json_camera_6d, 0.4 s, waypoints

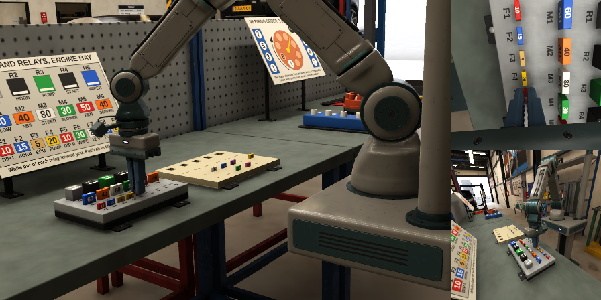R -191 82 1220, 4 98 22, -79 -10 61, 4. Base. Camera 1247, -4 -98 -22
{"arm": {"position": [-0.191, 0.082, 1.220], "rotation": [-0.614, 0.195, -0.765, -0.788, -0.100, 0.607], "gripper": 0.004}, "base": [0.000, 0.000, 0.000]}

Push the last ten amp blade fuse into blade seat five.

{"arm": {"position": [-0.191, 0.089, 1.222], "rotation": [-0.613, 0.196, -0.765, -0.789, -0.097, 0.607], "gripper": 0.002}, "base": [0.000, 0.000, 0.000]}
